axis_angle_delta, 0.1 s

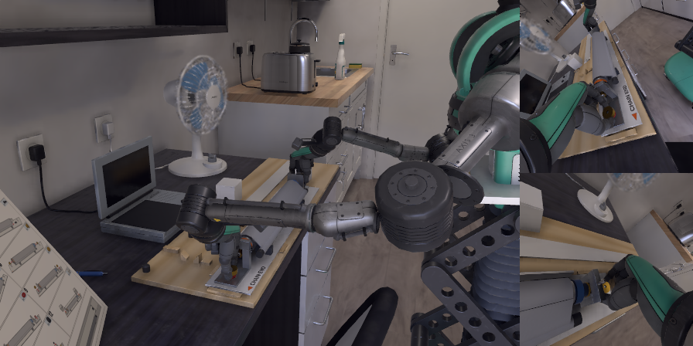R 510 -221 44, 7 -8 -99, 79 -61 11, 11, tips 14 29 124, 15 66 125, 7 45 62, -10 43 56, -22 41 51. L 505 304 42, 0 -11 -99, -16 98 -11, 10, tips 15 -32 125, 15 -68 125, 7 -45 63, -10 -42 56, -22 -42 51. Base. Camera 182 1004 511, 33 -89 -33, -94 -35 0

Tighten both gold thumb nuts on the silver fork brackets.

right position: 0.0 0.0 0.1; rotation: 0.01 -0.08 1.00 0.7; gripper: 0.0; thumb: 0.3 1.0 -0.3; index: 0.2 -1.1 -0.3; middle: 0.0 0.0 0.0; ring: 0.0 0.0 0.0; little: 0.0 0.0 0.0
left position: -0.1 -0.4 0.2; rotation: -0.22 0.20 0.96 0.7; gripper: 0.0; thumb: 0.1 -1.4 -0.4; index: 0.1 0.9 -0.2; middle: 0.0 0.1 0.1; ring: 0.0 0.0 0.0; little: 0.1 0.0 0.1
